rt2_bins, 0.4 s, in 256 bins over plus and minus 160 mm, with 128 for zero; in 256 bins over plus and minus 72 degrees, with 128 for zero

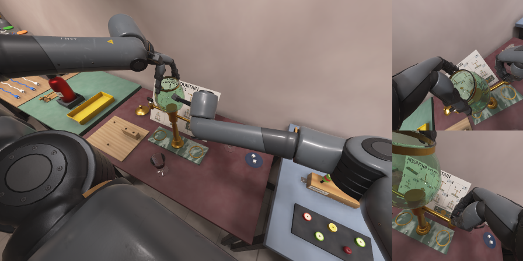R 504 283 305, -3 31 -95, 100 9 -1, 6, tips 17 34 124, 24 56 124, 6 57 125, -14 43 56. L 497 411 430, -1 -1 -100, -100 -4 1, 96, tips 17 10 123, 29 -104 124, 6 -105 124, -13 -41 66. Camera 115 41 781, 53 33 -78, 53 -85 0

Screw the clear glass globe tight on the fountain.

0 128 128 128 128 128 128 255 128 128 128 128 128 128 128 128 128 128 128 128 127 128 128 128 128 206 0 128 128 128 128 128 128 128 128 128 128 128 128
